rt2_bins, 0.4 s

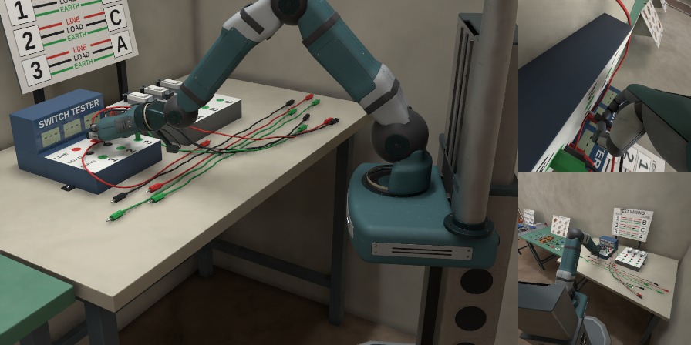R 738 -149 87, 63 -71 -31, 75 67 0, 2, tips 19 33 107, 19 54 109, 7 45 63. Base. Camera 203 1272 667, 10 -90 -43, -99 -11 -1

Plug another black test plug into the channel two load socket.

0 126 130 124 128 128 128 255 128 130 127 129 126 126 128 128 128 128 128 128
